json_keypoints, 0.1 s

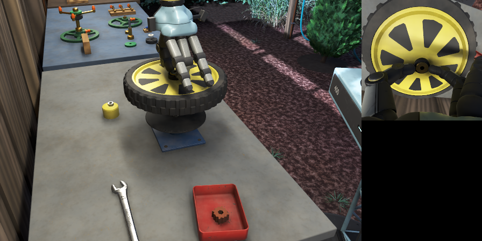R 611 -23 198, -3 5 -100, -57 82 6, 30, tips 0 -27 159, 30 124 157, 0 26 162, -30 126 156. Camera 497 767 563, 10 -83 -54, -99 -12 0
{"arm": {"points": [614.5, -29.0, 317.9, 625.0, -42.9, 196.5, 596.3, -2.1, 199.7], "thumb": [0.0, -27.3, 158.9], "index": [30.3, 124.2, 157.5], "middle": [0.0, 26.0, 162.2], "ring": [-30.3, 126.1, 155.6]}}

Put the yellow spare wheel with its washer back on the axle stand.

{"arm": {"points": [616.4, -32.1, 309.9, 621.5, -39.1, 188.9, 601.2, -10.2, 191.6], "thumb": [0.0, -10.7, 149.2], "index": [30.3, 125.8, 156.6], "middle": [0.0, -0.2, 146.5], "ring": [-30.3, 127.0, 155.0]}}
